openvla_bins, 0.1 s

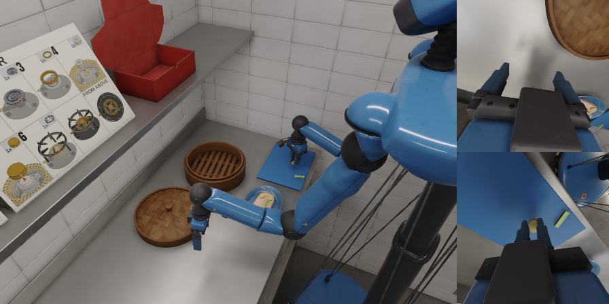R 324 44 1655, 1 76 64, 48 56 -68, 19. L -100 307 1247, -4 76 65, 20 -63 75, 94. Base. Camera 1155, -1 -77 -64

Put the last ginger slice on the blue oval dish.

116 137 116 128 122 122 57 128 128 128 128 128 128 255 128 128 128
